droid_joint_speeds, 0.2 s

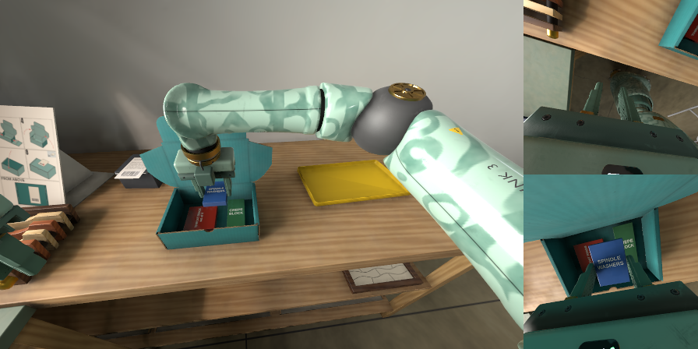R joints 118 3 -95 82 128 -105 116, 538 47 119, 16 -1 -99, -8 -100 0, 54. L joints 126 74 -86 132 158 -131 108, 378 307 169, -1 0 -100, 0 -100 0, 29. Torso joints 200. Base. Head -10 39. Camera 214 -14 424, 77 -13 -63, -17 -99 0

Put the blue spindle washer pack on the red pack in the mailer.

[-0.16, -0.71, 0.12, -0.88, -0.07, -0.13, -0.09, 0.55, 0.00, 0.00, 0.00, 0.00, 0.00, 0.00, 0.00, 0.73, 0.000, 0.000, 0.000, 0.00, 0.00, 0.00]
